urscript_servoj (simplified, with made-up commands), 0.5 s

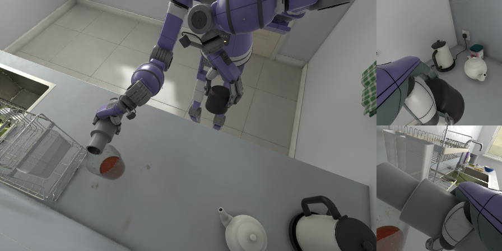R joints 48 8 -15 80 150 89 -96, 610 -283 158, 38 -8 -92, 25 -95 19, 46, tips 15 13 125, 20 78 124, 4 70 125, -13 75 122. L joints 140 14 -117 110 94 -100 165, 440 88 359, 29 2 -96, -22 -97 -9, 65, tips 15 -7 124, 21 -86 125, 4 -88 125, -13 -82 122. Torso joints 521. Camera 814 129 835, -45 -16 -88, -38 92 2
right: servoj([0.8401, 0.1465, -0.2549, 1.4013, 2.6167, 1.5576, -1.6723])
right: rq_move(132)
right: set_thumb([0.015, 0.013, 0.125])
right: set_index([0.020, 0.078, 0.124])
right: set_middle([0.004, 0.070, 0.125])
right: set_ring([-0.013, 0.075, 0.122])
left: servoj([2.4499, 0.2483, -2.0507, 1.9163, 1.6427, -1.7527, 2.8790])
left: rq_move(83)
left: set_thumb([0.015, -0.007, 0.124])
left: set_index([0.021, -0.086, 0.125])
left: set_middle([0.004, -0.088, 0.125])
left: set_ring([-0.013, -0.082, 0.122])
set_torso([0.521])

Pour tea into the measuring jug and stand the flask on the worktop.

right: servoj([0.9405, 0.1282, -0.2790, 1.2889, 2.6120, 1.6697, -1.7934])
right: rq_move(171)
right: set_thumb([0.017, 0.060, 0.114])
right: set_index([0.020, 0.048, 0.117])
right: set_middle([0.005, 0.056, 0.120])
right: set_ring([-0.012, 0.066, 0.120])
left: servoj([2.4499, 0.2489, -2.0506, 1.9176, 1.6431, -1.7527, 2.8798])
left: rq_move(124)
left: set_thumb([0.020, -0.068, 0.101])
left: set_index([0.019, -0.047, 0.116])
left: set_middle([0.005, -0.067, 0.121])
left: set_ring([-0.012, -0.073, 0.120])
